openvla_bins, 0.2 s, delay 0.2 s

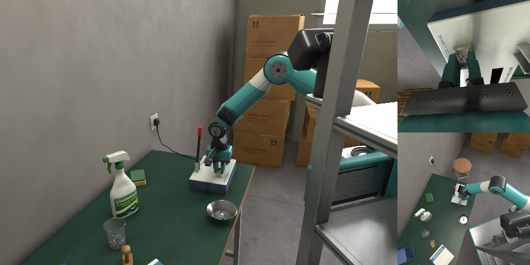R 86 149 1150, 5 89 46, -95 -10 29, 17. Camera 1355, -1 -92 -39

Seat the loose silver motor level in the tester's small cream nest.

128 133 130 130 126 128 31
